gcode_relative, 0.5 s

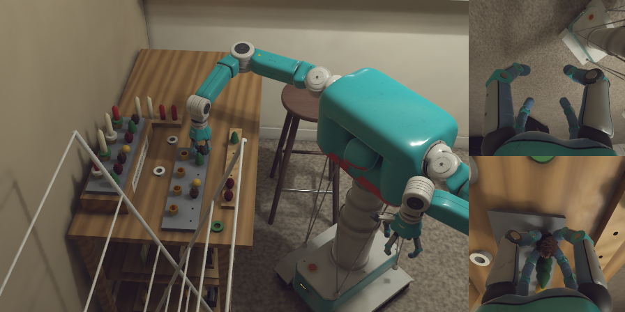R 463 -461 808, 0 0 -100, -20 98 0, 29, tips 0 -21 123, 21 0 122, 0 22 123, -21 0 122. L 306 337 964, -1 1 -100, 0 -100 -1, 70, tips 0 42 123, 41 0 123, 0 -41 123, -42 0 123. Base. Camera 1155 726 2100, -42 -58 -70, -81 58 0

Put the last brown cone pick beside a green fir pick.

T1 G91 G1 X0.2 Y-0.4 Z-1.6 A0.0 B0.0 C0.0 S13.7
T1 M100 (thumb) 0.0 1.0 -0.2
T1 M100 (middle) 0.0 -1.5 -0.9
T1 M100 (ring) 1.2 0.0 -0.2
T2 G91 G1 X0.0 Y0.0 Z0.0 A0.0 B0.0 C0.0 S70.3
